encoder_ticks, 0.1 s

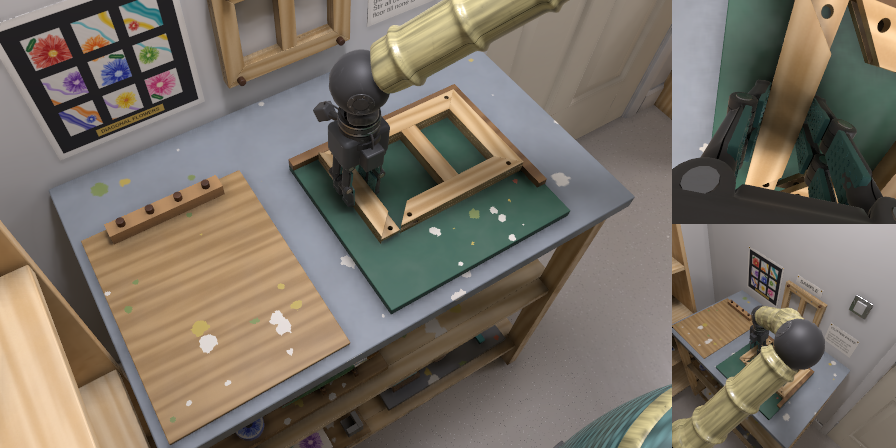R joints 140 22 31 111 -48 -51 59, 686 -132 48, 0 0 -100, -18 -98 0, 36. Torso joints 480. Base. Camera 232 304 890, 41 -36 -84, -66 -75 0
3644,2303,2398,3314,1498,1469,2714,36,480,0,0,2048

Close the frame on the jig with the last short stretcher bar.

3650,2321,2386,3320,1489,1466,2704,25,481,0,0,2048
